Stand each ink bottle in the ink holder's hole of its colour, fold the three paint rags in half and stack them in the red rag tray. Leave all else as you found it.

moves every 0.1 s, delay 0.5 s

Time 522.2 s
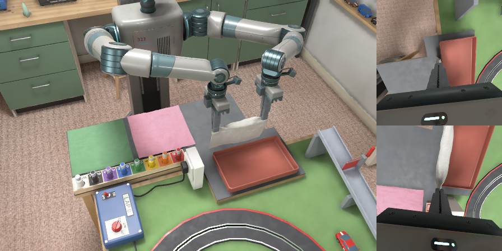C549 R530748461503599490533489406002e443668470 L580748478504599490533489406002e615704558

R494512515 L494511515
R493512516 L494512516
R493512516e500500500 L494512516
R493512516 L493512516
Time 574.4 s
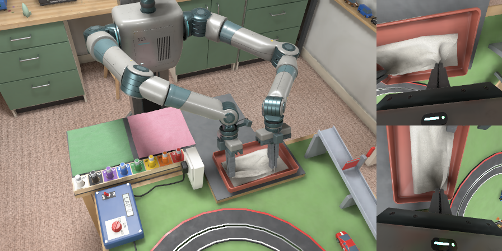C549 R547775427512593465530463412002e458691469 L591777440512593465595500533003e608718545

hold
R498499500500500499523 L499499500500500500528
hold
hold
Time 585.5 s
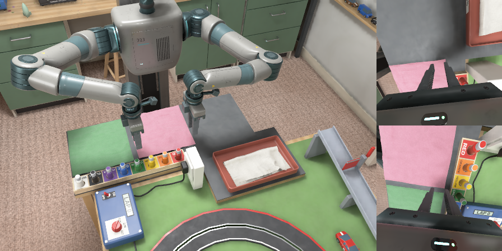C549 R452768457500600500533500406034e370678463 L509768477500600500534500406032e583711516

hold
hold
hold
R501499501
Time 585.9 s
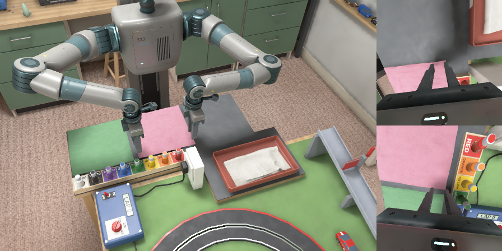C549 R452772457500600500533500406034e371680462 L508772477500600500533500406032e583713516

R502499502 L501499502
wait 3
R500499501
hold
L500500501
R500503501 L500503501
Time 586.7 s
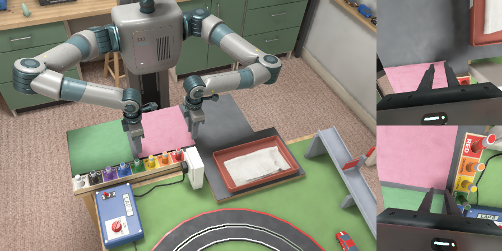C549 R452772457500600500533500406034e371680462 L509772477500600500533500406032e584713517

R499507501 L500507501
R498513501 L500513501
R498517500 L499517501500501499500
R498519500 L499518501
R498518501 L499517500
R499514501 L500513501
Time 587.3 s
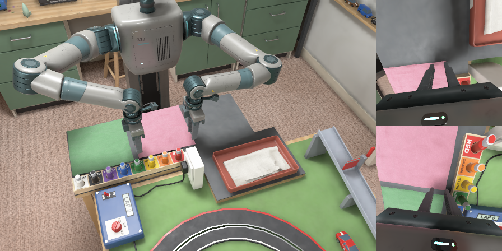C549 R452773458500600500533500406034e371680462 L509773477500600500533500406032e584714517

R499508501 L500508501
R500504501 L500504501500500500500
L500501501
hold
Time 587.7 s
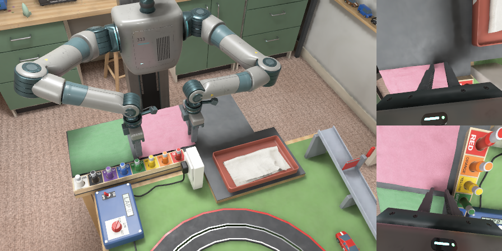C549 R452779457500600500533500406034e371684460 L508779477500600500533500405032e583717516

hold
hold
L500500501
R500500501 L500501501
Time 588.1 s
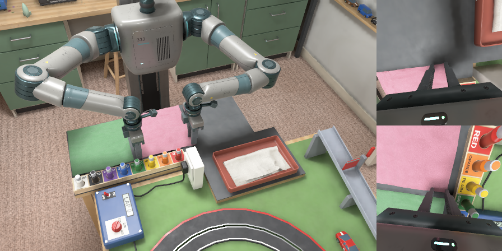C549 R451781457500600500533500406034e371685460 L508781477501600500532500405032e583719516

R500502501 L500502501
R500503501 L500503501
R500503501 L500503501
R500502501 L500503501
R500502501 L501503501
R500503500500500501497
hold
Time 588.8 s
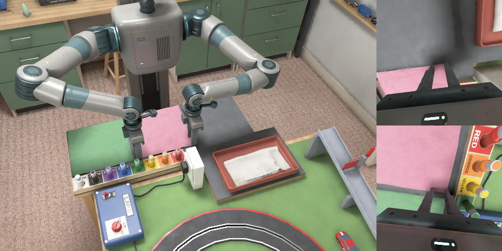C549 R451782457500600500533500406034e371686460 L508782477501600500532500405032e583719516

hold
R500503500500500500500
hold
hold
